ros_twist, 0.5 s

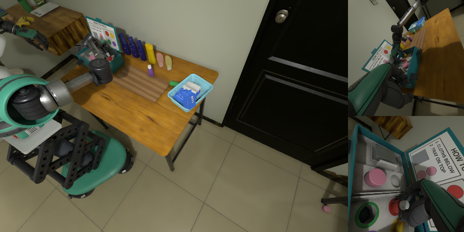R 638 66 802, 20 -13 -97, 71 70 6, 29, tips 14 25 124, 24 68 125, 7 69 126, -10 41 66, -22 39 59. L 415 349 922, 9 -14 -99, -49 86 -17, 22, tips 15 -29 125, 21 -65 125, 4 -65 126, -13 -66 122, -28 -68 109. Base. Camera 31 -874 1528, 42 30 -86, 47 -88 -7

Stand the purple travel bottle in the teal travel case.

right_twist: {linear: {x: -0.008, y: -0.008, z: 0.086}, angular: {x: 0.02, y: 0.03, z: -0.05}}
right_gripper: {position: 0.029}
right_thumb: {thumb_x: 0.000, thumb_y: 0.000, thumb_z: 0.000}
right_index: {index_x: 0.000, index_y: 0.000, index_z: 0.000}
right_middle: {middle_x: 0.000, middle_y: 0.000, middle_z: 0.000}
right_ring: {ring_x: 0.000, ring_y: 0.000, ring_z: 0.000}
right_little: {little_x: 0.000, little_y: 0.000, little_z: 0.000}
left_twist: {linear: {x: 0.000, y: 0.000, z: 0.000}, angular: {x: 0.00, y: 0.00, z: 0.00}}
left_gripper: {position: 0.022}
left_thumb: {thumb_x: 0.000, thumb_y: 0.000, thumb_z: 0.000}
left_index: {index_x: 0.000, index_y: 0.000, index_z: 0.000}
left_middle: {middle_x: 0.000, middle_y: 0.000, middle_z: 0.000}
left_ring: {ring_x: 0.000, ring_y: 0.000, ring_z: 0.000}
left_little: {little_x: 0.000, little_y: 0.000, little_z: 0.000}
cmd_vel: {linear: {x: 0.000, y: 0.000}, angular: {z: 0.000}}
